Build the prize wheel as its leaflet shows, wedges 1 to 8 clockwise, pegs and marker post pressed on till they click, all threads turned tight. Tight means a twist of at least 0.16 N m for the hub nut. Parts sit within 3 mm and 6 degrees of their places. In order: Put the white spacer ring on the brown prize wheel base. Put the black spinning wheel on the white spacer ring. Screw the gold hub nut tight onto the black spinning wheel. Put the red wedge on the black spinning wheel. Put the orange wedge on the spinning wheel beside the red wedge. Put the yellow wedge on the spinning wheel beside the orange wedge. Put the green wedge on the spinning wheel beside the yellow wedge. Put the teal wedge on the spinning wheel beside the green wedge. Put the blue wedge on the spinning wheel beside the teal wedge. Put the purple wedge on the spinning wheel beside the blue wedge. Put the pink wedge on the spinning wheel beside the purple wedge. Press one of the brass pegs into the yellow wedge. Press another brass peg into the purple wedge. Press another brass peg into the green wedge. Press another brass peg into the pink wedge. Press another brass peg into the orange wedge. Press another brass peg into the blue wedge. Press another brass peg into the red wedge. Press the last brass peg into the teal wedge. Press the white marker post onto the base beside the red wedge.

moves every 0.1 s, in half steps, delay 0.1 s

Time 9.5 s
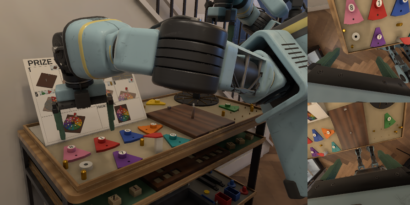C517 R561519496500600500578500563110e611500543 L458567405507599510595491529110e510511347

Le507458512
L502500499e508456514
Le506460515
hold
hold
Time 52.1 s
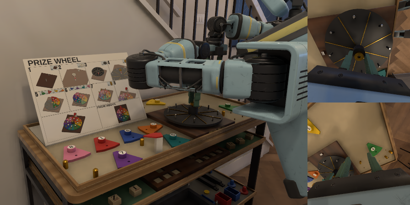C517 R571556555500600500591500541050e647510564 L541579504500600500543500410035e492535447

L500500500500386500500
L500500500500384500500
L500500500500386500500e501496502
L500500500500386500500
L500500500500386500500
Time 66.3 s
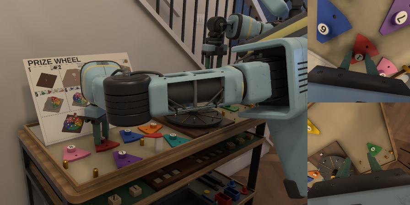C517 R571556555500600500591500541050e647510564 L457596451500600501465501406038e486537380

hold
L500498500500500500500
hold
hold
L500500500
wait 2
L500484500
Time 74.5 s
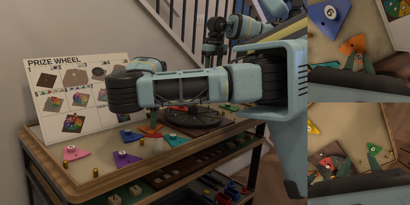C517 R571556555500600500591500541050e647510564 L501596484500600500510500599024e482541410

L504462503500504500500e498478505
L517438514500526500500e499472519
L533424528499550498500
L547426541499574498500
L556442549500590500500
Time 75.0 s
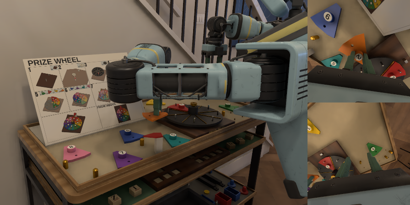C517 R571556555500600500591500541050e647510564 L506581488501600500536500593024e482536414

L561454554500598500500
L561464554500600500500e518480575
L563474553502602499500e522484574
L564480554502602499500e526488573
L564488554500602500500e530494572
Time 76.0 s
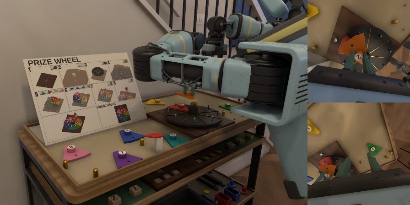C517 R571555555500600500591500541050e647510564 L539572517501600500578499437024e496530453

L518538517502532499500
L506524506501512502500
hold
L502504499500500500500
L500500500
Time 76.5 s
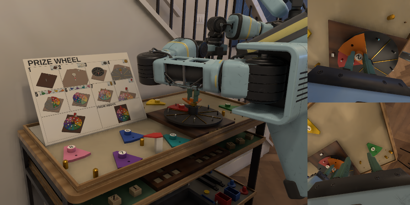C517 R571556555500600500591500541050e647510564 L543580520500600500563500423024e499535458

hold
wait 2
L500504500
L500510500
L502516499
L500518500
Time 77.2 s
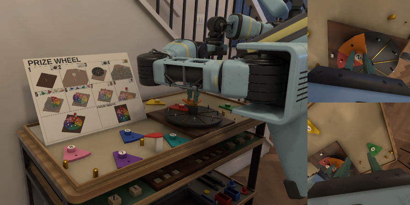C517 R571556555500600500591500541050e647510564 L543581520500600500564500423024e499535458

L500520500
L500520500
L500516500
L500510500
hold
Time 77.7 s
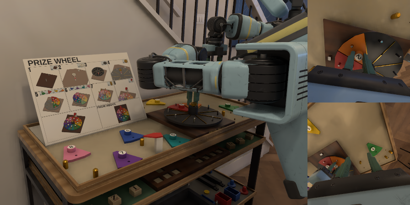C517 R571556555500600500591500541050e647510564 L543586520500600500564500423024e499538458

L500502500
hold
hold
L500500500500500500510
L500500500500500500509
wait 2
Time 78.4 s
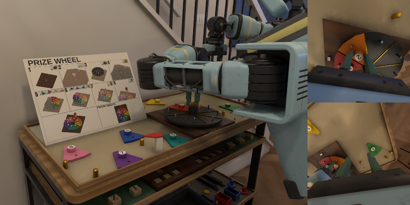C517 R571556555500600500591500541050e647510564 L543586520500600500564500423033e499538458

R492504502501498502496 L500492500
R477510503504496503500 L500476500
R449522507507494505496 L492454489
R417534511511492508500 L479434466
R394544514513488511497 L462430439e461462444
R382550514516486512500 L449442414e448470417
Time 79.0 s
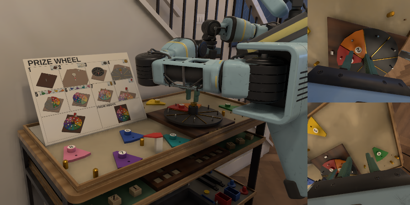C517 R560560557496600505590501544042e638512563 L541577517500600500564500423033e497534455

R379554516517486511500 L441460400e449480402
R377556517517486511500 L437474393
R377554517518486513500 L435480392
R380560517520486512500 L436490389
R392554515519488510500 L437494391
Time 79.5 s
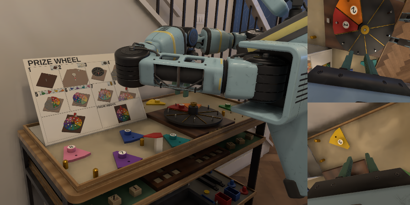C517 R528575561485597518583503556039e613521551 L525566490500600501564501423033e484529428

R411548512514490509500 L436500391
R439536508510494506500 L442506402
R468524504506496503500 L453510418
R487512505504498503500 L469512442
L484512470
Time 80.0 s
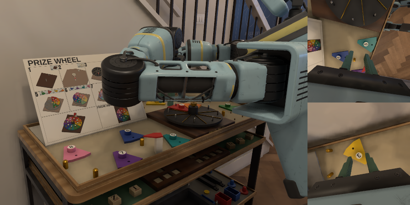C517 R507586564478594527578500562039e595531534 L510566463500600501564501423033e482531393

R498502501 L492508489
hold
hold
hold
hold
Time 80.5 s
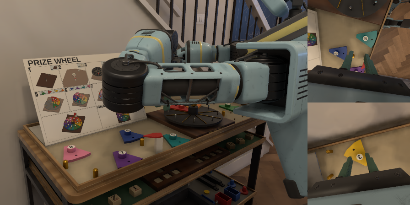C517 R507587564477593528578501563039e594531533 L507568458500600500564500423033e483532388

R500518500
R501532502
R501534502
R500526500
R499518498
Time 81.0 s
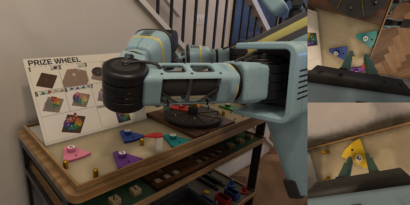C517 R507593564477593528578501562039e594534533 L507568458500600500564500423033e483532388

R498510501
hold
hold
R500500500500500500474
hold
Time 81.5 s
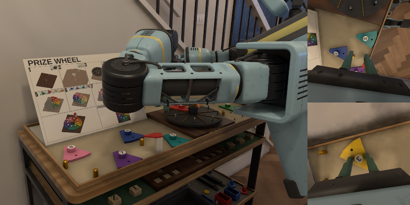C517 R507595564477593528578501563039e594536532 L507568458500600500564500423033e483532388

hold
hold
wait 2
R502484499
R504466495500504500500
R521450480493524499500
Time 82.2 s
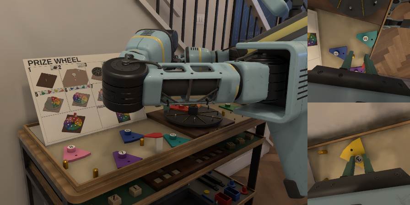C517 R507594564477593528578501563024e594535532 L507568458500600500564500423033e483532388

R541446458484550500500
R557450442481568499500
R566462433480580497500
R568470429484586495500
R570476428487588493500
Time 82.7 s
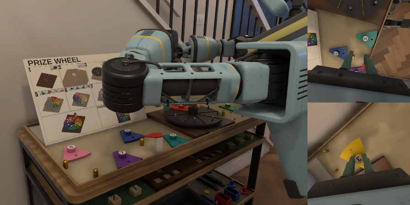C517 R518581553490597523598506519024e601525540 L507568458500600500564500423033e483532388

R572480427491588491500e516476512
R572484427493588490500e512478509 Le500496500
R572488427498588488500 L500500500
R571490425502590487500
R571494425506590485500
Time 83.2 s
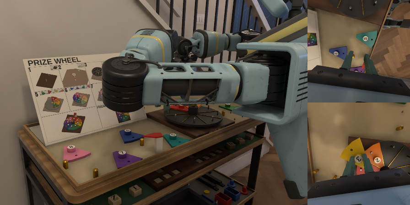C517 R537576533513598515581498441024e605519544 L507568458500600500564500423033e483531388

R568500429509584484500
R560508438512572484500
R545516453511556487500
R528518471507534492500
R511516487503516496500
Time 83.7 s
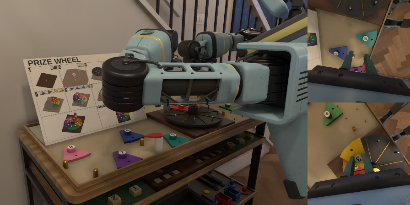C517 R554577516533594507522499402024e605518544 L507568458500600500564500423033e483531388

R504508495
hold
hold
hold
R497506499
R497510499
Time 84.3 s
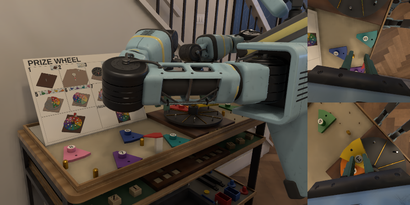C517 R556579514535594505515500401024e605519545 L507568458500600500564500423033e483531388

R500516500
R500520500
R500522500
R500520500e500504500
R500514500
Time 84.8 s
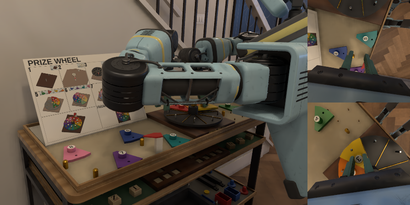C517 R555583514535594505515500401024e605522544 L507568458500600500564500423033e483531388

R500508500
hold
R500502500
hold
hold
R500502500500500500510
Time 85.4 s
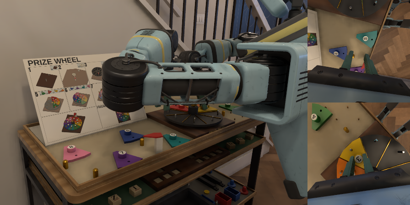C517 R555586514535594505515500401024e605522544 L507568458500600500564500423033e483531388

R500502500500500500509
R501500502
hold
R500490500
R500476500
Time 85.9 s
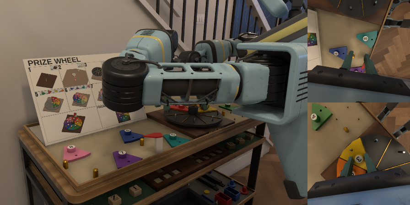C517 R555586514535594505515500401033e605522544 L507568458500600500564500423033e483531388

R514466513500500504503
R536466537497498511500
R557474560495496516500
R572490575496496518500
R578506576494496519503
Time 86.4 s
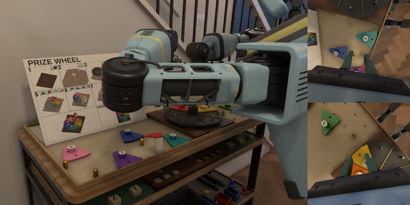C517 R563578521528596504517500401036e616518553 L507568458500600500564500423033e483531388

R577514579495494521500e629508558
R577520579495494521500e631510545
R577524579497496520500
R569526569496496518500
R556526556497496515500
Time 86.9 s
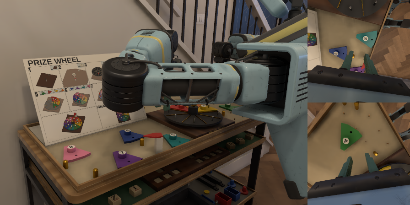C517 R584582543508600501521500402039e652520567 L507568458500600500564500423033e483531388

R537524539499498510500
R520518521
R508512507
R501504502500500500500
hold
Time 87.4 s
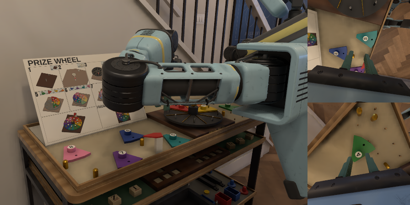C517 R593588552500600500523500403039e668525569 L507568458500600500564500423033e483531388

hold
hold
R500516500
R500532500
R500536500
R498528501
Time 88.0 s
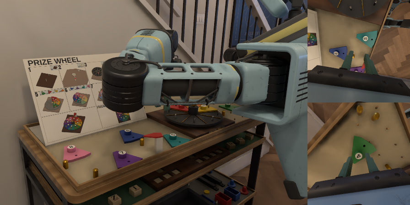C517 R593591552500600499523500403039e668527569 L507568458500600500564500423033e483531388

R500518500
R500510500
R500504500
hold
R500500500500500500474
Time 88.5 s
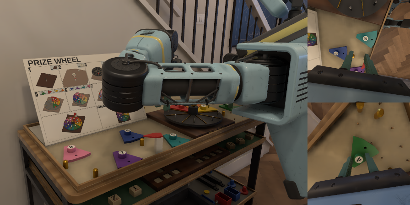C517 R593596552500600500523500403039e667529569 L507568458500600500564500423033e483531388

hold
hold
hold
hold
hold
R499482498 L507512501500516500503
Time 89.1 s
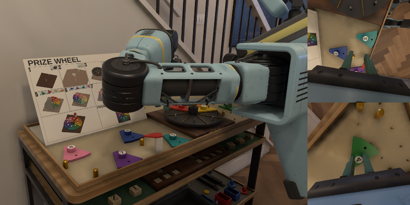C517 R593596552500600500523500403024e667529569 L507568458500600500564500423033e483531388

R496464493500498500500e497478499 L515526503500534500504
R478450468500490500500e470468498 L529546503500558500500
R457442437500484500500 L538564502500578500500e499520510
R440446414500480500500 L536568503500580500500e499520514
R432456403500476500500 L530560504500568500500
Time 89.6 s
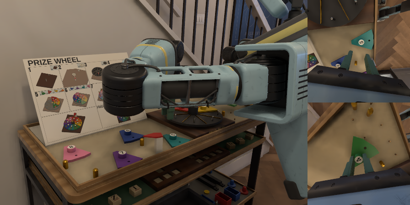C517 R588586545500600500530500404024e661523568 L513578459500600500527500404037e483535390

R431468398499474498500 L522542502500544500500
R429472395500472500500 L512522501502522499503
R429480393498474501500
R430488397498474501500 L499504498
R439502413500478500500e409496454 L500500500500500500500
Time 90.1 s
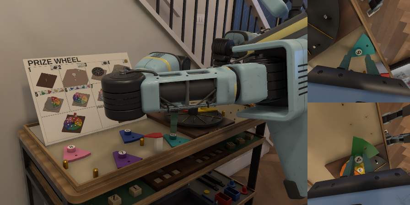C517 R569577517500600500552500414024e632518562 L518588460500600500491500400040e483538392

R455514433500482500500e433500461
R475516461499490503500
R489516483
R496510497
hold
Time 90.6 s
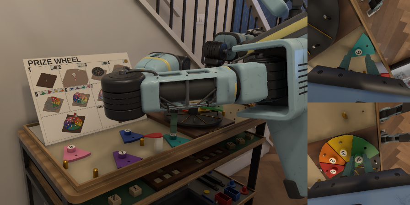C517 R559579502500600500563500422024e616519553 L518588460500600500491500400040e483538392

hold
hold
R502504499
R502510499501500497500 L498504501
R500516500 L498518501
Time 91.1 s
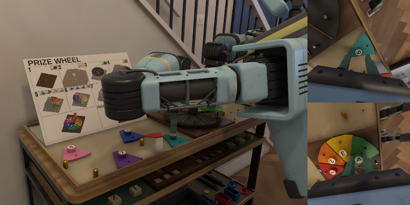C517 R559580502500600500563500422024e616519553 L518588460500600500491500400040e483538391

R500520500 L500532500
R500520500 L500532500
R500520500 L499526498
R500514500 L500518500
R500510500 L500510500
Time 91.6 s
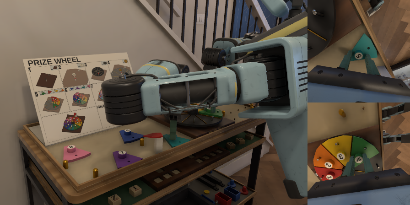C517 R559586502501600500563499422024e615522553 L517595460500600500491500400040e483541391

L500504500
hold
hold
L500500500500500500473
hold
hold
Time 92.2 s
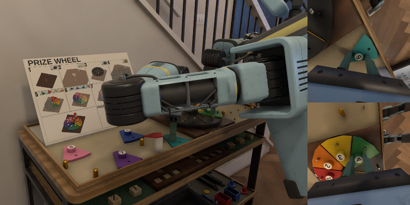C517 R559586502500600500563500422024e615523553 L517596460500600500491500400033e483541391

hold
hold
hold
R500502500500500500510
R500502500500500500509
hold
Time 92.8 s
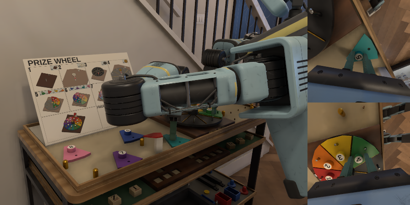C517 R559587502500600500563500422034e615523553 L517596460500600500491500400024e483541391

hold
R500490500 L500490500
R500474500 L500474500
R509456516 L513452511
R527442545 L536430533
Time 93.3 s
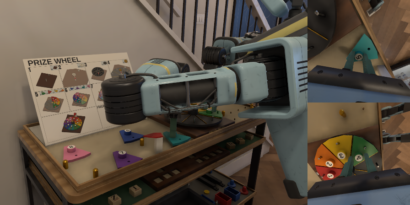C517 R559583502500600500563500422033e615521553 L518592460500600500491500400024e483541391

R544440574 L560426556e489478606
R556448595 L581440574e499478641
R562460603 L593460584e510484654
R564470606 L598476588e527488654
R558480598500500500500 L589492581
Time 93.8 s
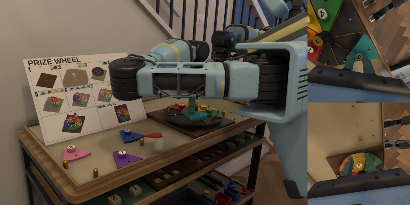C517 R572569525500600500563500422033e636515563 L537576478500600500491500400024e483535421

R548490581 L573508567
R533502557 L549520544
R517506532e530502504 L524520519
R507508512e512496501 L506516506
Re503500501 L500508500
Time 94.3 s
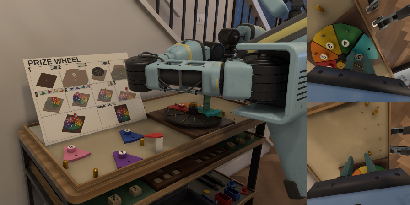C517 R582568541500600500563500422033e654517567 L552579491500600500491500400024e491537445

hold
hold
hold
hold
L500504500500502500500
L500510500
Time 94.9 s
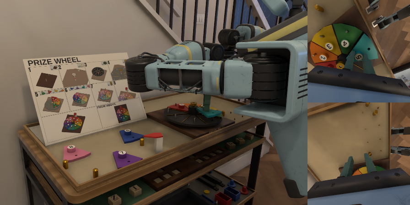C517 R582568541500600500563500422033e655517567 L551580491500600500491500400024e491537445

L500514500
L500518500
L500520500
L500520500
L500516500
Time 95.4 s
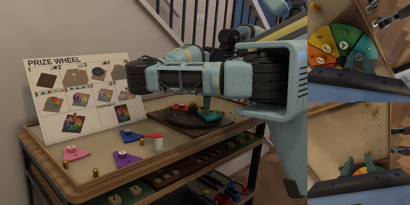C517 R582568541500600500563500422033e655517567 L551584491500600500490500401024e491539445

L500510500
hold
hold
hold
L500500500498500501510
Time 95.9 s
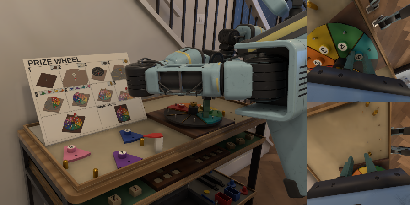C517 R582568541500600500563500422033e655517567 L551586491500600500490500401024e491541444

L500500500498500501509
hold
hold
L500492500
L500474500
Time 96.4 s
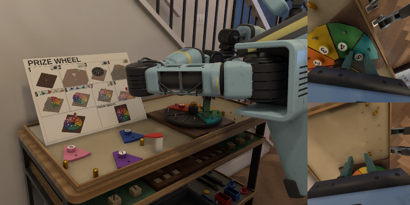C517 R582568541500600500563500422033e655517567 L551586491500600499490499401033e491541445

L480460493
L442454481500500500503
L407462471502500499504
L385480464
L376498460
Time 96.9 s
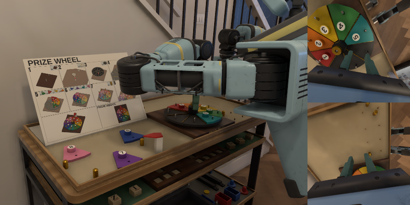C517 R582568541500600500563500422033e655517567 L537576486500600501490501401037e486536434

L374508461
L374516461
L374520461e495498403
L376522460501498502503e502496419
L377524462e506500431
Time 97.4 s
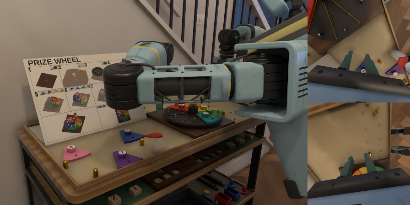C517 R582569541500600500563500422033e655517567 L502580475501600501490501400039e481536404

L391528466500500500500
L410530472
L437526480
L466518491
L486510496
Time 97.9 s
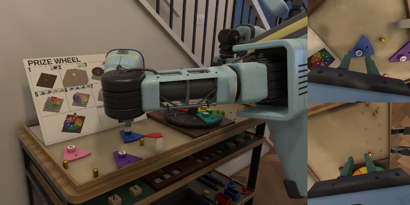C517 R582568541500600500563500422033e655517567 L478587467501600501491501400040e483537391

L497504499
hold
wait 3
L501500502
hold
hold
